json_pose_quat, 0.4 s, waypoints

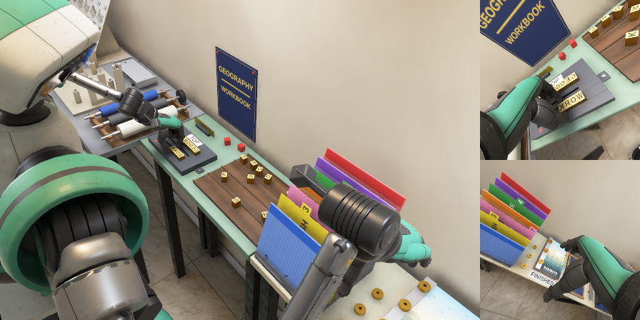R 380 -459 1093, 0 0 -100, 100 0 0, 96, tips 15 -12 123, 21 106 124, 4 106 125, -13 107 122, -28 104 102. L 405 286 836, -1 0 -100, -100 -6 1, 13, tips 14 -27 124, 15 -65 126, 6 -45 63, -10 -42 56, -22 -41 51. Base. Camera 24 -621 1585, 44 63 -64, 82 -58 0
{"right": {"position": [0.380, -0.459, 1.093], "rotation": [0.000, -0.707, -0.707, 0.000], "gripper": 0.096, "thumb": [0.015, -0.012, 0.123], "index": [0.021, 0.106, 0.124], "middle": [0.004, 0.106, 0.125], "ring": [-0.013, 0.107, 0.122], "little": [-0.028, 0.104, 0.102]}, "left": {"position": [0.405, 0.286, 0.836], "rotation": [0.004, 0.728, -0.685, -0.006], "gripper": 0.013, "thumb": [0.014, -0.027, 0.124], "index": [0.015, -0.065, 0.126], "middle": [0.006, -0.045, 0.063], "ring": [-0.010, -0.042, 0.056], "little": [-0.022, -0.041, 0.051]}, "base": [0.000, 0.000, 0.000]}

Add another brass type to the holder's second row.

{"left": {"position": [0.405, 0.286, 0.842], "gripper": 0.015, "thumb": [0.015, -0.026, 0.124], "index": [0.015, -0.067, 0.125], "little": [-0.021, -0.040, 0.052]}}
